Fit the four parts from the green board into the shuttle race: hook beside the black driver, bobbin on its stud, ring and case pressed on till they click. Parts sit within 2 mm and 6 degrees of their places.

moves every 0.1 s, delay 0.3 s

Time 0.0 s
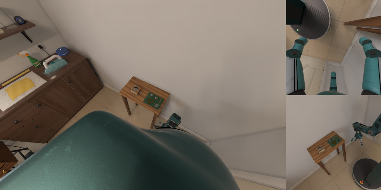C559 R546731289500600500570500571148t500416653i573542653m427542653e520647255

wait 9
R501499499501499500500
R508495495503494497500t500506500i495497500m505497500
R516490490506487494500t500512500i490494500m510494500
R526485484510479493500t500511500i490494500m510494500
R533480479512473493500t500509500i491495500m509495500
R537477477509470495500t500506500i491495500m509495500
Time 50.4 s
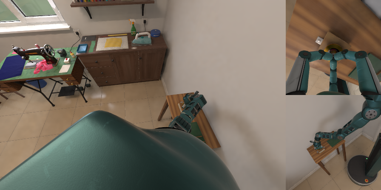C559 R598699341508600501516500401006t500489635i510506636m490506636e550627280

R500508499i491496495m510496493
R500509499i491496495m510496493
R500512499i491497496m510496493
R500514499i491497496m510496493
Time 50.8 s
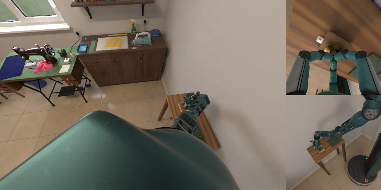C559 R599699340502600500516500401006t500489635i510506635m490506636e553624281

R499509500
Ri491495494m509495494
hold
hold
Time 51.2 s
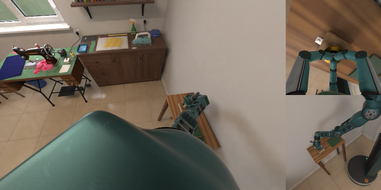C559 R598702340501600500516500401007t500489635i510506636m490506636e553623281

R498504499
R498501499
R498500499
R499499499
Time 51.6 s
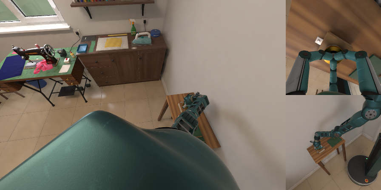C559 R599701340502600500516500401006t500489636i510506636m490506636e554623281

hold
R499498500
Ri491495493m508495495
hold
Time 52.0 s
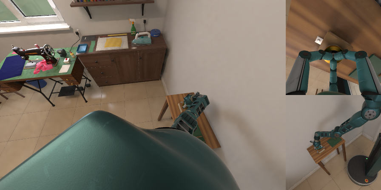C559 R598701340501600500516500401006t500489636i510506636m490506636e553624280

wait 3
Ri490494492
hold
hold
R499500500t500503498i495497496m504498497
Rt500500499i499500500m501500500
R499501500t500499500i501501500m499500500
Rt500498500i502501500m498501500
Rt500497500i502501500m497502500
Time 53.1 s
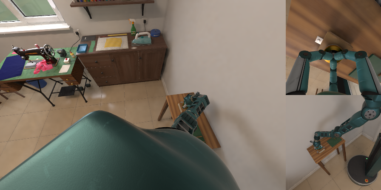C559 R598701340501600500516500401006t500489636i510506636m490506637e553624281

R500498500t500499500i500500499m499500500
R500489500t500495500i505503500m495503500
R500479499t500490500i509505500m491505500
R501468499t500485501i514508501m487508500
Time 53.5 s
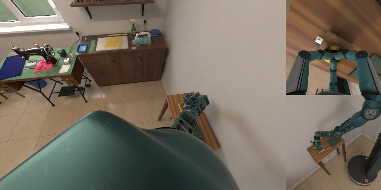C559 R598701340501600500516500401011t500486636i512507636m488507637e553624281

R500462499500500501500t500484503i515509504m485509503
R500462500t500486508i516509511m484509511
R500468500500500501500t500483515i515509515m485509515
R501477500t500482512i515509511m486508511
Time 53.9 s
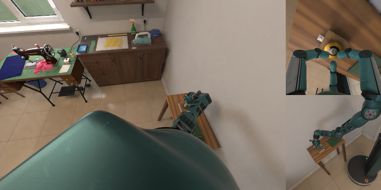C559 R598691340501600500516500401034t500474637i522513637m478512637e551627278

R501484500500500501500t500485507i512507506m488507506
R500491500
hold
Rm499501500
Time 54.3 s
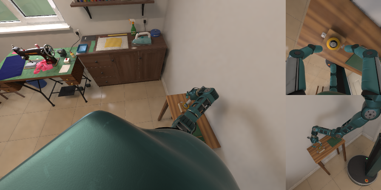C559 R598679339500600501516500401078t500452652i541524652m459523652e551627278

hold
hold
hold
hold
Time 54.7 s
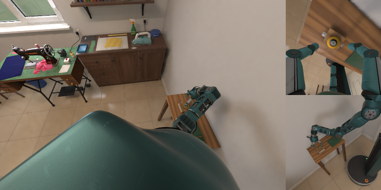C559 R598677339500600500516501401090t500447653i546527653m454527653e551626279

hold
hold
hold
hold
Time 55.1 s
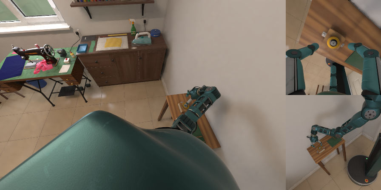C559 R598677340500600500516501401090t500447653i546527653m454527653e551626279

hold
hold
hold
hold
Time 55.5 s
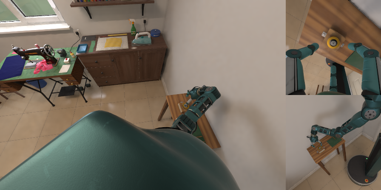C559 R598677340500600500516501401090t500447653i546527653m454527653e551626279

done
